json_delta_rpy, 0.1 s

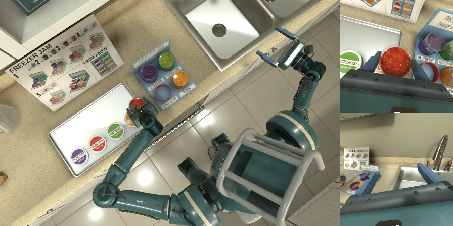R 377 -396 294, 97 25 -7, 26 -95 16, 110. L 520 171 93, 68 0 -74, 0 -100 0, 79. Base. Camera 258 185 1239, 13 -10 -99, -60 -80 0

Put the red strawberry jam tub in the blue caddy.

{"left": {"position": {"x": -11.1, "y": -18.8, "z": -0.1}, "grip": 0.64}}
